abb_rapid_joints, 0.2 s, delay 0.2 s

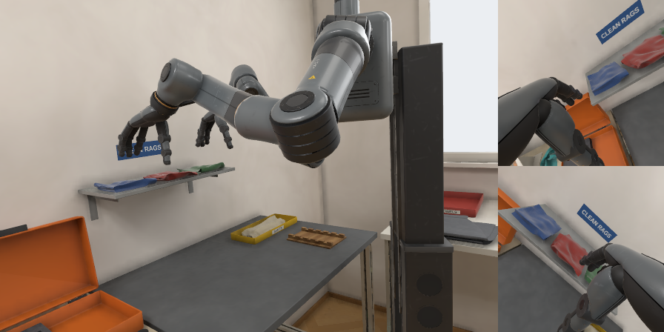R joints 18 -1 -44 122 -31 -115 52, 464 -42 441, 8 -4 -100, 93 -35 9, 96, tips 17 -13 122, 29 106 124, 6 107 125, -18 107 121. L joints 11 56 -17 131 37 -66 32, 552 210 438, 19 -7 -98, -93 30 -20, 96, tips 17 12 122, 29 -106 124, 6 -107 125, -18 -107 121. Torso joints 906. Base. Camera 115 978 502, 23 -96 -13, -97 -22 -8
T_ROB_R: MoveAbsJ [17.8,-0.8,-43.8,121.8,-30.8,-114.8,51.8], vmax, fine, tool0;
T_ROB_R: g_MoveTo 96.0;
T_ROB_R: Set_thumb [16.7,-12.6,121.9];
T_ROB_R: Set_index [29.0,105.8,123.6];
T_ROB_R: Set_middle [5.6,106.7,124.9];
T_ROB_R: Set_ring [-18.0,106.8,120.9];
T_ROB_L: MoveAbsJ [11.2,55.6,-17.1,131.0,37.0,-65.8,31.6], vmax, fine, tool0;
T_ROB_L: g_MoveTo 96.0;
T_ROB_L: Set_thumb [16.5,12.5,121.6];
T_ROB_L: Set_index [29.0,-105.9,123.5];
T_ROB_L: Set_middle [5.6,-106.5,124.8];
T_ROB_L: Set_ring [-18.0,-106.7,120.9];
Set_torso [906.1];
Set_base [0.0,0.0,0.0];

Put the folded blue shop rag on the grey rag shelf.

T_ROB_R: MoveAbsJ [17.7,-0.7,-44.0,121.9,-30.9,-114.9,51.9], vmax, fine, tool0;
T_ROB_R: Set_thumb [16.8,-13.0,122.2];
T_ROB_R: Set_index [29.5,106.0,123.7];
T_ROB_R: Set_middle [5.6,106.9,124.9];
T_ROB_R: Set_ring [-18.2,107.0,120.8];
T_ROB_L: MoveAbsJ [11.4,55.5,-17.2,130.9,37.0,-65.9,31.6], vmax, fine, tool0;
T_ROB_L: Set_thumb [16.6,12.6,121.6];
T_ROB_L: Set_index [28.6,-106.0,123.7];
T_ROB_L: Set_middle [5.6,-106.7,124.8];
T_ROB_L: Set_ring [-18.2,-106.9,120.9];
